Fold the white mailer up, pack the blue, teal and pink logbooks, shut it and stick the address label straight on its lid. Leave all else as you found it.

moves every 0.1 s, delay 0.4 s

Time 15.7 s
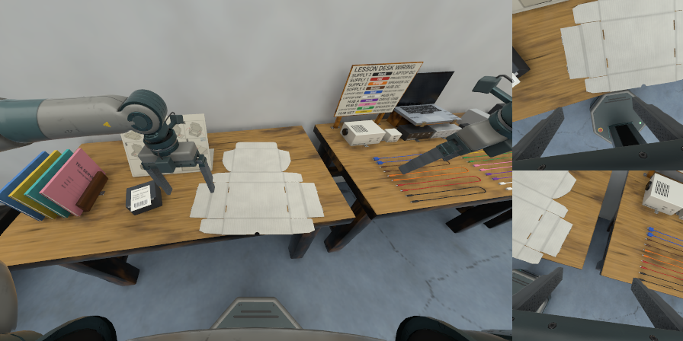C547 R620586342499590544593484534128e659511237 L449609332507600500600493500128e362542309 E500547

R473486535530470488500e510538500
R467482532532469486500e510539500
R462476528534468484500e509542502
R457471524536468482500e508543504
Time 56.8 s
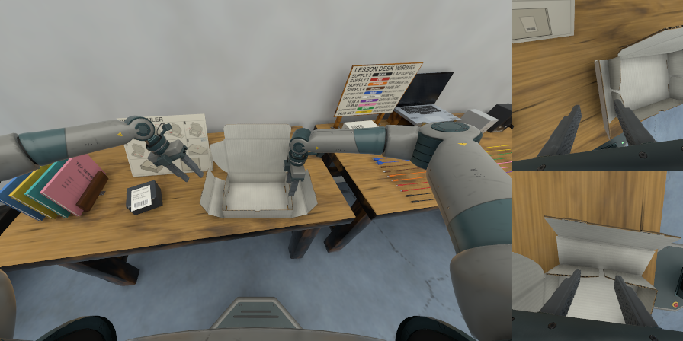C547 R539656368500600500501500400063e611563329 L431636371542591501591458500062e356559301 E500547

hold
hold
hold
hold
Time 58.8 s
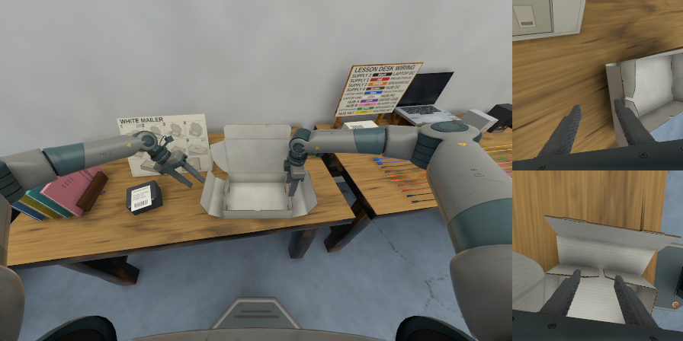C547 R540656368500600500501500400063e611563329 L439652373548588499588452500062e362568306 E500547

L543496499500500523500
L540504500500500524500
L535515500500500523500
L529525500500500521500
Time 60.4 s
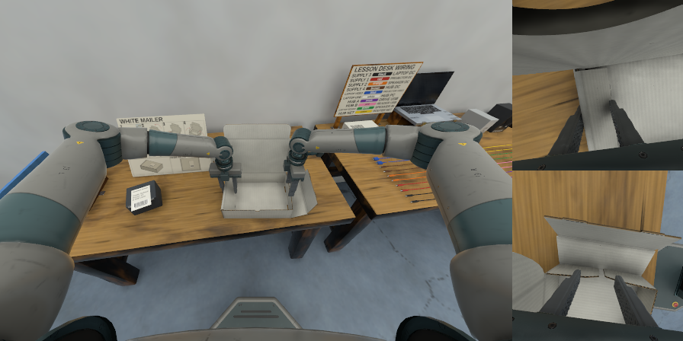C547 R539656368500600500501500400063e610563329 L469668373500600500600500499038e401567334 E500547

hold
hold
hold
L496498500500500501490
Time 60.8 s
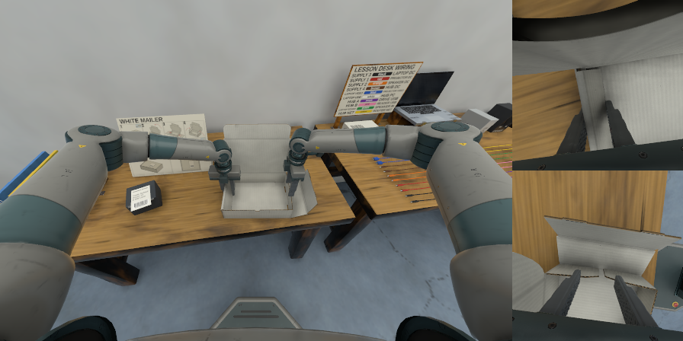C547 R539656369500600500501500400063e610563329 L468671373501600500600499499030e400567333 E500547

L496498500500500501482
hold
hold
hold
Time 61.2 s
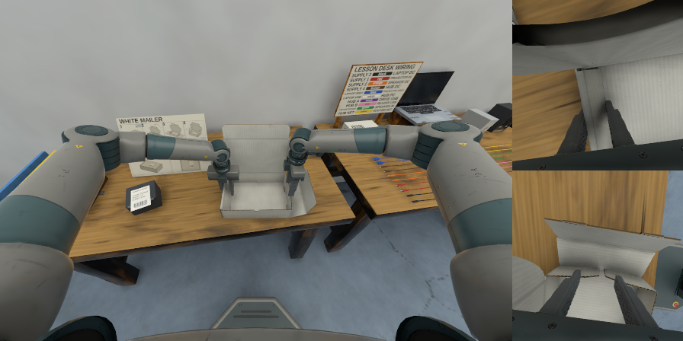C547 R539656368499600500501500400063e610563328 L467670372501600500600499499029e399567333 E500547

L501500499500500502492
L501500499500500502492
L501500499500500502493
L502499499500501501493
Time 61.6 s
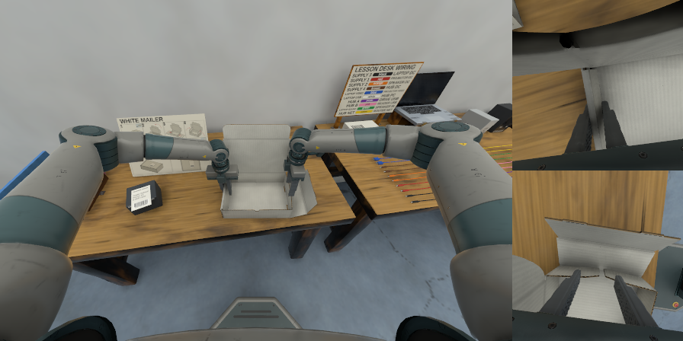C547 R539656369500600500501500400063e610563328 L466670372502600500600498500017e399567333 E500547

L503499500500501501495
L503499500500501500495
hold
hold
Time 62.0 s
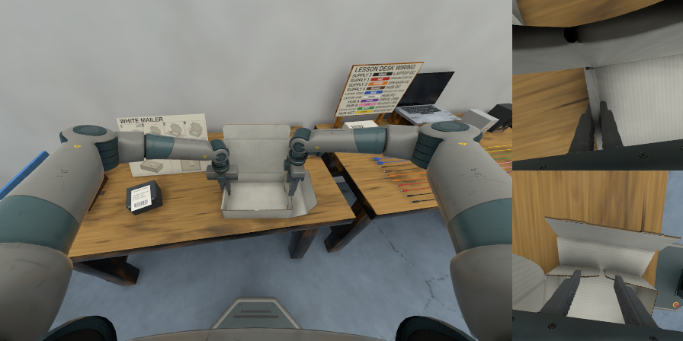C547 R539656369500600500501500400063e610562328 L466670372500600500600500500009e399567333 E500547

hold
R501487498
R499470497500499499488
R494463494502494499500
R487467491505487498461 L500500498500500501500
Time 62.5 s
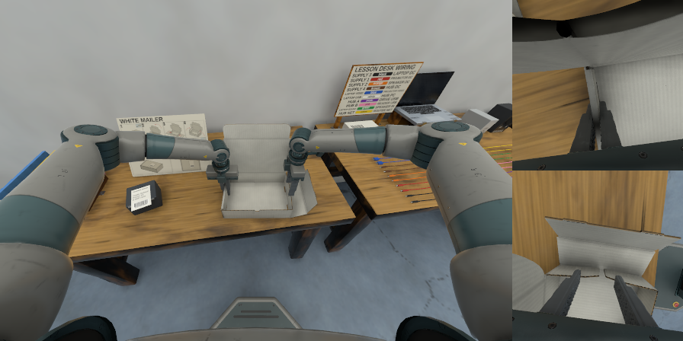C547 R539656369500600500501500400063e610562328 L465670373500600500600500500009e400567333 E500547

R482479487507482497500 L499501498500500503500
R479488485508479497479 L497502498500500507507e517498507
R477493485509478497500 L496504499500500510500
R477495485509477497500 L495505499500500512510
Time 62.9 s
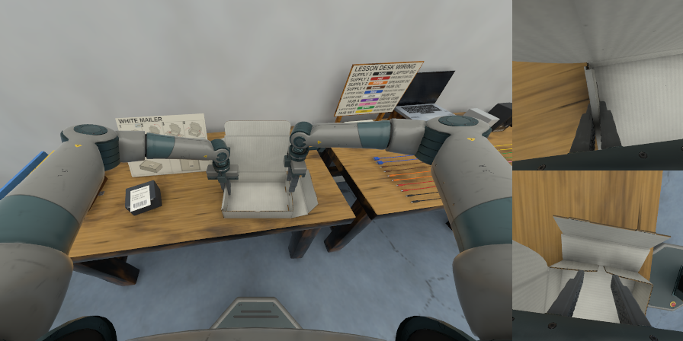C547 R538647367501600502506502400021e610557328 L466670372500600500600500499008e399567332 E500547

R477496485509477497500 L496505499500500511503
R476496484509477497500
R476495484509477497500 L498500499
R475495483509477497500e482493508
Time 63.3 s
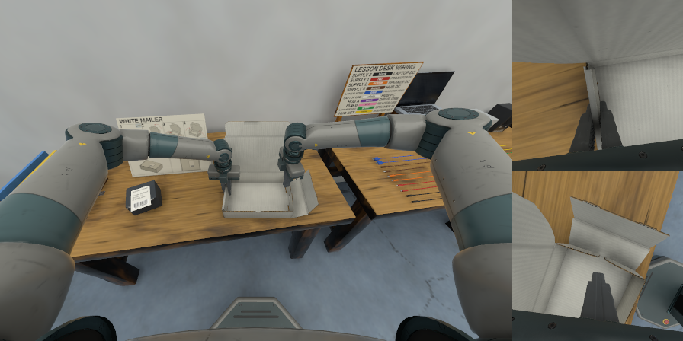C547 R531644363503599512529511405000e608555330 L465671372494600499600506500019e403566334 E500547

R475495484509477497500e482494508 L498500499501500502497e506503502
R476496484509477497500 Le506501502
R475495484509477497500
R476496484509477497500
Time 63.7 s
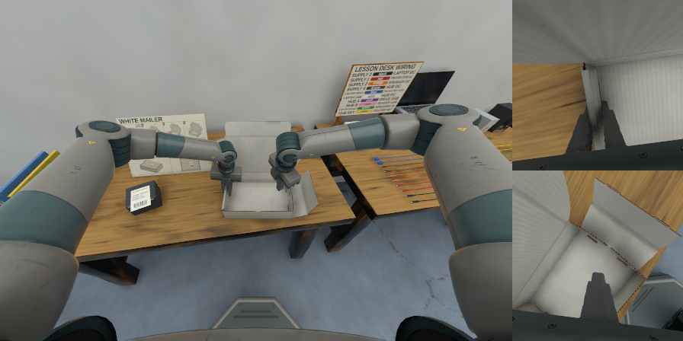C547 R523642358502597522553518417000e603553332 L465671372489599500599511500015e406566335 E500547

R474495484509478497500
R473495484509478497500
R471496485509477497500
R468497486509477497500
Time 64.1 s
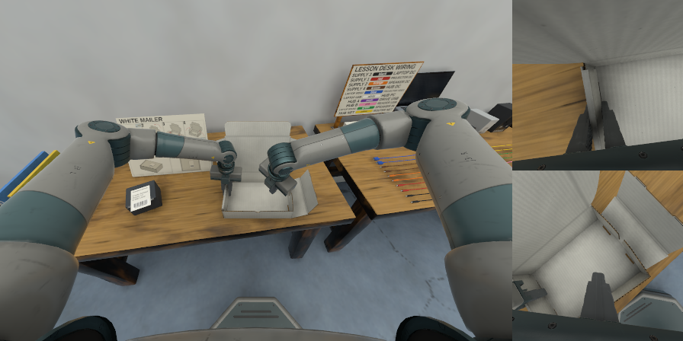C547 R516642353498595532572523435000e597552334 L465672372490599500599510500015e406566335 E500547

R464498488509477497500
R460499489509477497500
R457500491509477497500e462498508
R453500492509477497500
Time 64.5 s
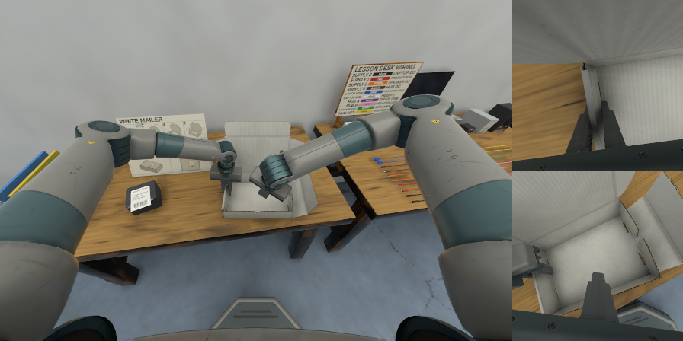C547 R507640349492591540587526457000e590551337 L465672372490599500599510500015e406566335 E500547

R451500493509477497500
R450502493508478497500
R450506495508480497500
R451511498507483498500
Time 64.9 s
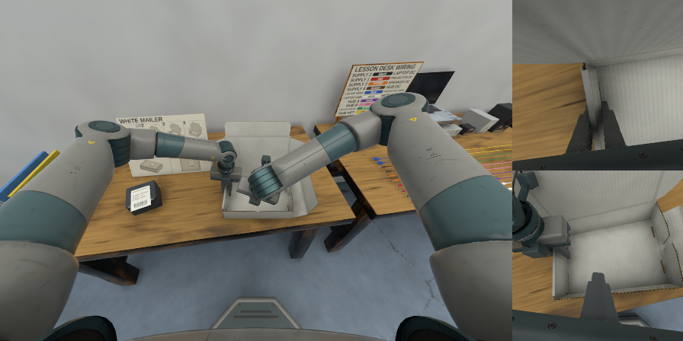C547 R491640346484587547596525486000e579551340 L465671372490599500599510500015e406566335 E500547

R453519502505488499500
R457526506
R469531506
R481533503
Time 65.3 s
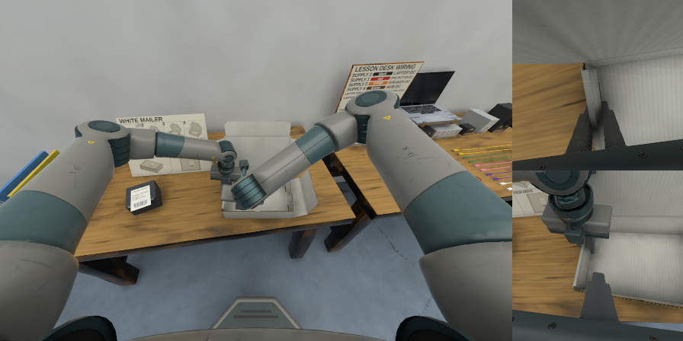C547 R478642345477584549597522507000e565552341 L465671372490599500599510500015e406566335 E500547

R492528501e491520498
R498521500e495515498
R500519500
L502500499500500501500
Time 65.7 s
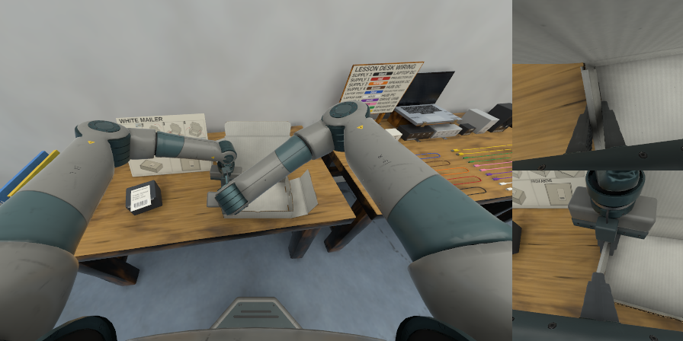C547 R466651347475583550597522513000e555559341 L465671372490599500599510500015e406566335 E500547

R500518500498500499500 L504500499500500499500
L506499499500500495510
L509499499500500493508
L509499499501500492509
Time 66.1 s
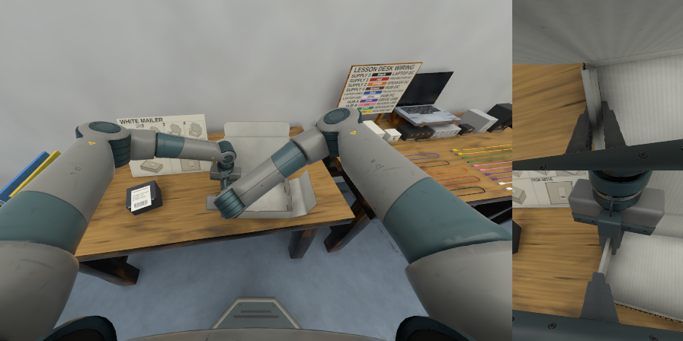C547 R465653348474582552596523513000e554561342 L464672373490599500599510500015e406566336 E500547

L507499500501500493500
hold
L501499501500500498500
R501515499
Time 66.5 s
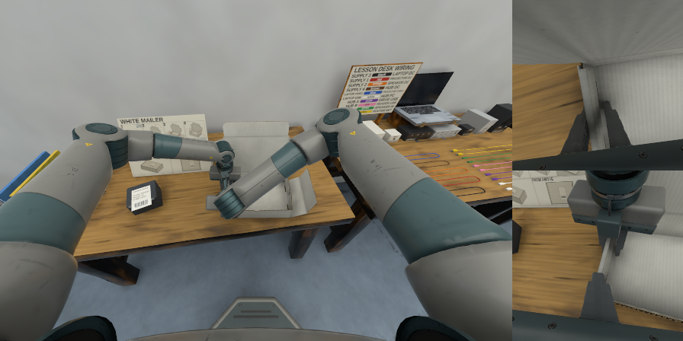C547 R465653349474582552596523513000e554561342 L467672373496600500600504500026e403567335 E500547

R502506499
R504495499 L500500500
R517480495
R533466491
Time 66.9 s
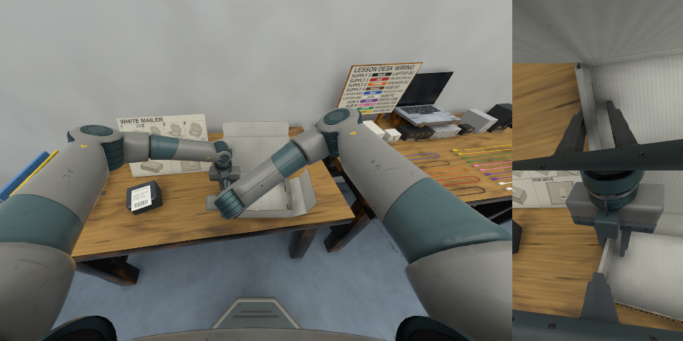C547 R465653348474582551596523514000e554561342 L468672373500600500600500500034e401568335 E500547

R548457491498500500500
R558461493496500501531
R563470502493500501500
R566477510490499502540e584467485
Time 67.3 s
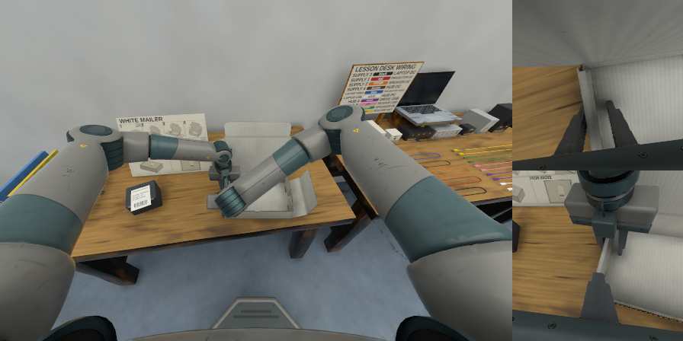C547 R470649346475583550597522513000e558557340 L468672372500600500600500500034e402567333 E500547

R568482514488499502534e587465479
R569484516488499503500e587468472
R569484516488499503500e582468467
R569485515488500503500e573470464
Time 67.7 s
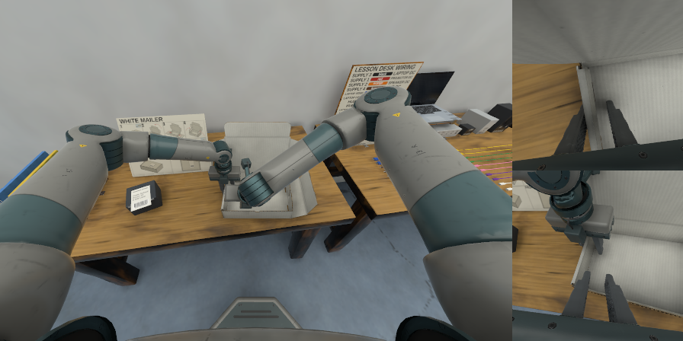C547 R490637347473586543596524512055e579546339 L468671372500600500600500500034e401567333 E500547

R569484516488500503500
R569484517488500502500
R568485517488499502500e556487460
R568487517488499503500e554501460
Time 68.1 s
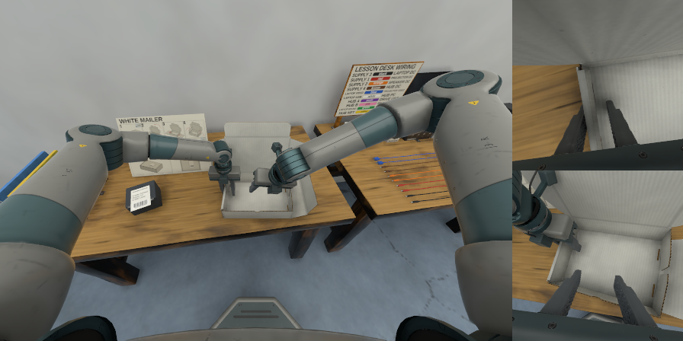C547 R509634352470590533596528510062e606536330 L468671372500600500600500500034e401567333 E500547

R567491517488499503500e549513463
R567497517489499504500e541517467
R566505517490499504500
R566512518492499504500
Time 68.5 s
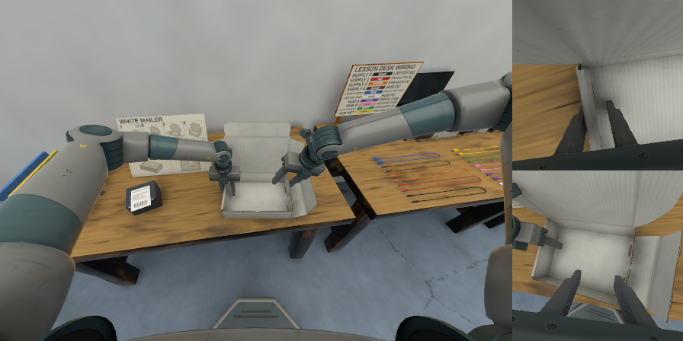C547 R531629357468592521595531506062e625530316 L468672372500600500600500500034e401567333 E500547

R565517519493500504500
R565519519493500504500
R566521518493500504500e512527490
R562520517493499504500e507522494
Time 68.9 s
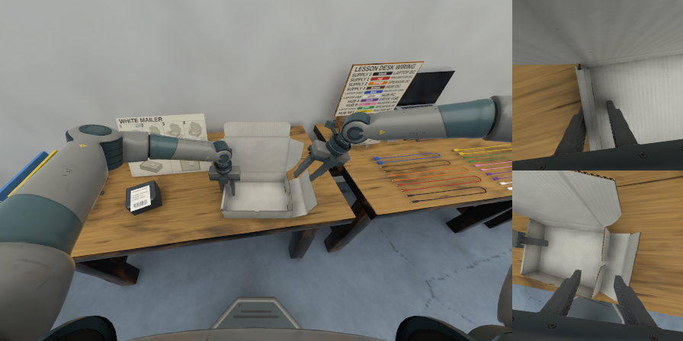C547 R553630363464593510593536503062e638536306 L468671372500600500600500500034e401567333 E500547

R545514512e503517498
R525507507e500511501
R509502502e498505503
hold
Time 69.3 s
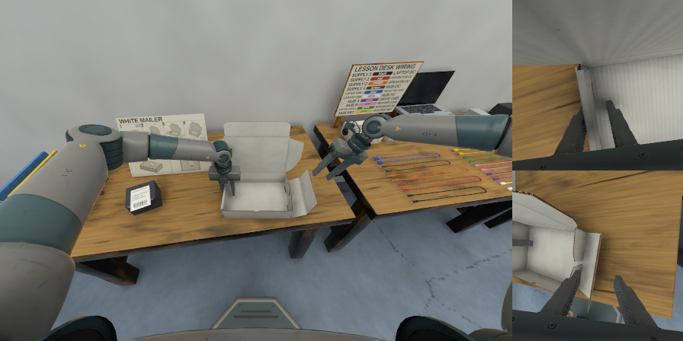C547 R573636370459591502591541500062e643544300 L468671372500600500600500500034e401567333 E500547

hold
hold
hold
hold
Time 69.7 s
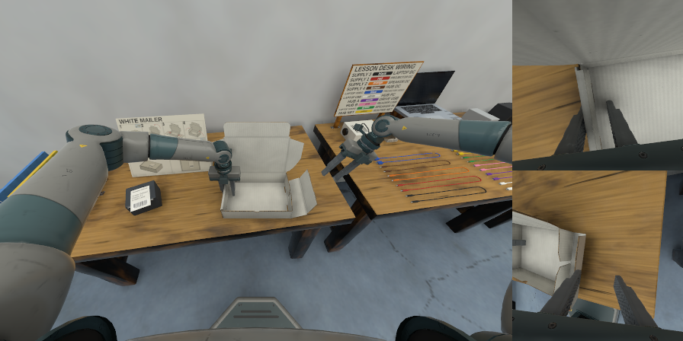C547 R580638371458591500591542500062e644547300 L467672372500600500600500500034e401567333 E500547

L498499499
L497499498
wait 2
L499499499
hold
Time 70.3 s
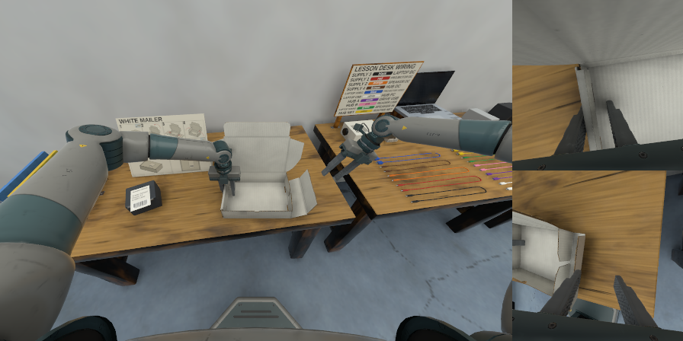C547 R580638371458591500591542500062e644546300 L467671372500600500600500500034e401567333 E500547

hold
R493519499500500502500 L496499499
R485538499500500505500 L493499498500500500483
R474550499500500508500
R464546499500500509500e485534516 L495499499500500500481
R455526499500501505500e480516522 L498499499
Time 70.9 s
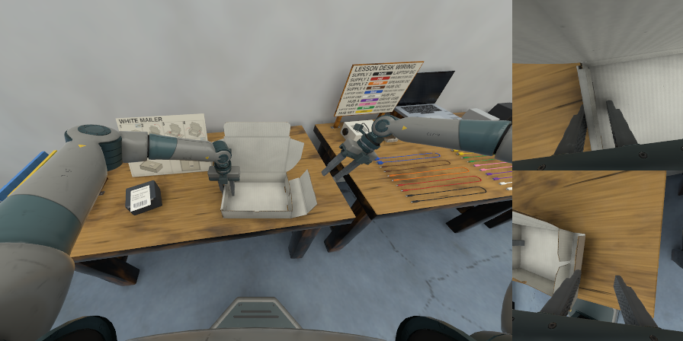C547 R580639372458591500591542500062e644547300 L467671372500600500600500500034e400567333 E500547

R449504498500501499500e477496525
R448486498501500491500
R449477498501500485500
R451479499500500481500
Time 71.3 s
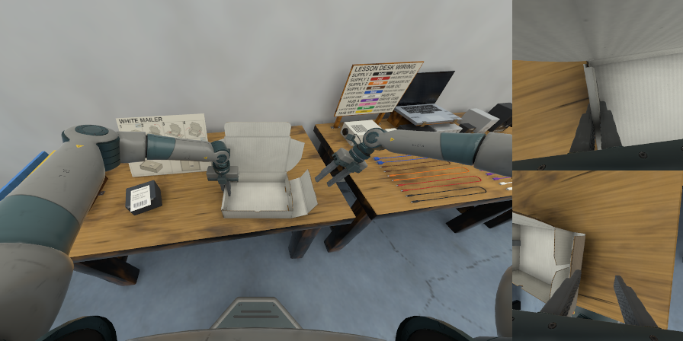C547 R572653371451587499587549500062e640557304 L466671372500600500600500499009e399567332 E500547

R453484499500500478500
R456493499500500476500e435470544
R459501499501500475500e429481543
R465514499501500476500e426493540
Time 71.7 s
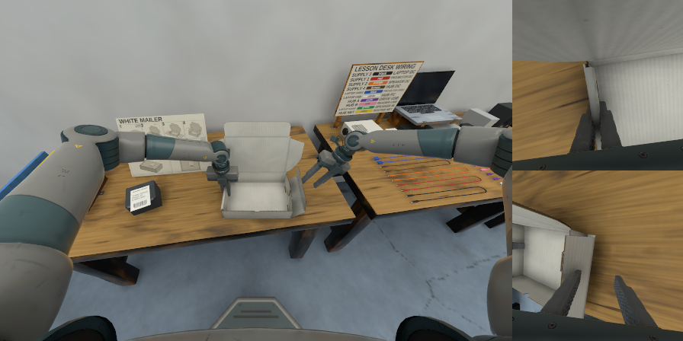C547 R556650371459591500591541500062e630547315 L465671372500600500600500499009e399567333 E500547

R470524499500500478500e432509534
R479530499500500485500e451523524
R486532498500500491497e469530515
R492532498e481528509
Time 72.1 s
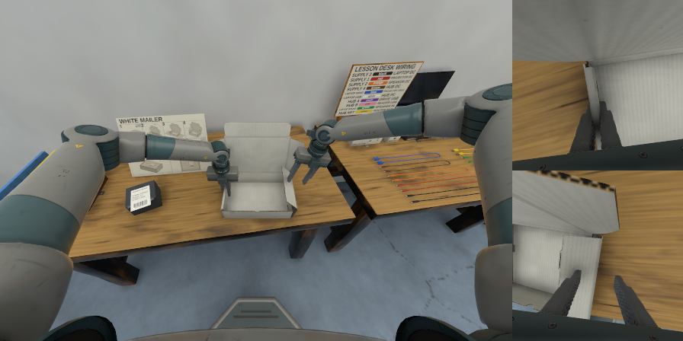C547 R542648371483599500599517500062e610539328 L466671372500600500600500499009e399567333 E500547

R494531498500500499492
R498531498
R501531498500499500493
R503527499
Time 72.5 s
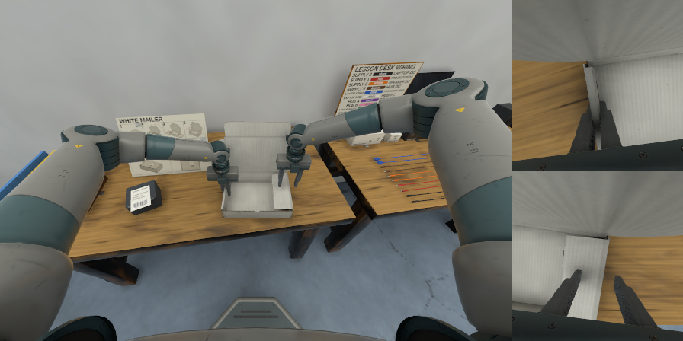C547 R536657372500600500600500499059e598545334 L466671372500600500600500499009e400567332 E500547

R505520499500500500494
R507512499
R509505499500500500490
R509499499
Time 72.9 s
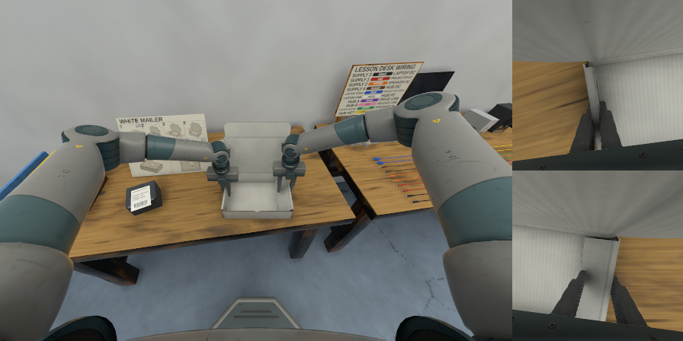C547 R535667371500600500600500500044e595552335 L466672372500600500600500499009e400567333 E500547

R509498499
hold
hold
R505498499500500499490
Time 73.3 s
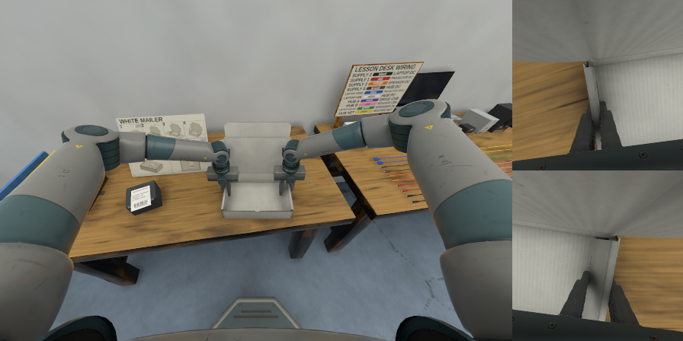C547 R536671371500600500600500500031e596554335 L466672372500600500600500499009e400567333 E500547

R505498499500500499481
R504499499
hold
hold
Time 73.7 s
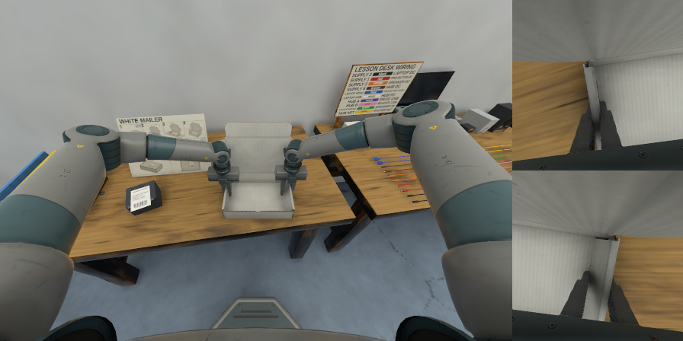C547 R537670371499600500600501500028e597554334 L467672371500600500600500499009e400567332 E500547

hold
R501499499501500498492
R501499499501500498492
R499499499500500499495
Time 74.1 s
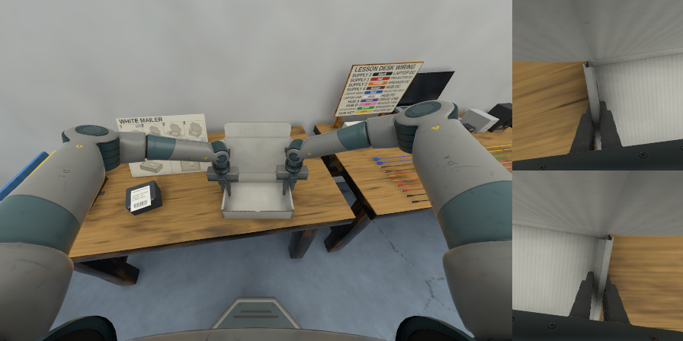C547 R538670371499600500600501500016e598554334 L466672372500600500600500499009e399567333 E500547

hold
hold
hold
L500499499500500500535
